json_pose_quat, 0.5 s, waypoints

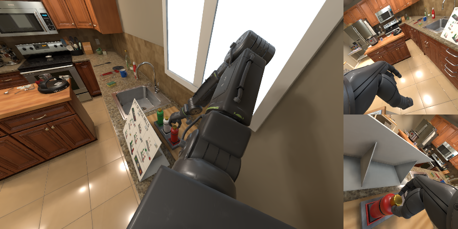R 273 -517 1098, 1 -1 -100, 99 10 1, 17, tips 13 19 104, 13 60 105, 6 36 60, -8 34 53, -18 34 46. L 427 346 1253, -9 -24 -97, -94 34 0, 37, tips 12 -5 104, 13 -73 106, 5 -37 62, -9 -34 55, -18 -33 50. Base. Head -65 42. Camera 88 -76 1620, 31 -68 -67, -91 -42 0
{"right": {"position": [0.273, -0.517, 1.098], "rotation": [0.007, 0.671, 0.742, -0.001], "gripper": 0.017, "thumb": [0.013, 0.019, 0.104], "index": [0.013, 0.060, 0.105], "middle": [0.006, 0.036, 0.060], "ring": [-0.008, 0.034, 0.053], "little": [-0.018, 0.034, 0.046]}, "left": {"position": [0.427, 0.346, 1.253], "rotation": [0.107, 0.570, -0.812, 0.073], "gripper": 0.037, "thumb": [0.012, -0.005, 0.104], "index": [0.013, -0.073, 0.106], "middle": [0.005, -0.037, 0.062], "ring": [-0.009, -0.034, 0.055], "little": [-0.018, -0.033, 0.050]}, "base": [0.000, 0.000, 0.000], "head": [-1.134, 0.727]}

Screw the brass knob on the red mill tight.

{"right": {"position": [0.270, -0.514, 1.096], "rotation": [-0.002, 0.350, 0.937, 0.003], "thumb": [0.013, 0.018, 0.104], "index": [0.012, 0.060, 0.105], "middle": [0.006, 0.037, 0.061], "ring": [-0.008, 0.034, 0.055], "little": [-0.018, 0.033, 0.050]}, "left": {"middle": [0.005, -0.036, 0.062], "ring": [-0.009, -0.034, 0.056]}}
